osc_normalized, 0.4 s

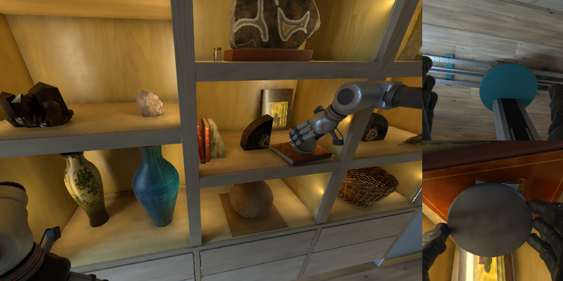R 627 -551 1002, 55 -2 -83, 3 100 0, 94, tips 0 -59 145, 23 48 146, 0 53 146, -23 48 146. L 384 213 837, 5 -9 -99, 1 -100 9, 126, tips 0 76 145, 23 -74 147, 0 -74 147, -23 -74 147. Base. Camera 139 -25 1290, 87 -24 -43, -27 -96 0

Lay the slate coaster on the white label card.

[0.019, 0.001, -0.037, -0.003, -0.010, 0.000, -0.26, 0.000, 0.000, 0.000, 0.000, 0.000, 0.000, 0.000, 0.000, 0.000, 0.000, 0.000, 0.000, 0.000, 0.000, 0.000, 0.000, 0.000, 0.000, -1.00, 0.000, 0.000, 0.000, 0.000, 0.000, 0.000, 0.000, 0.000, 0.000, 0.000, 0.000, 0.000, 0.000, 0.000, 0.000]
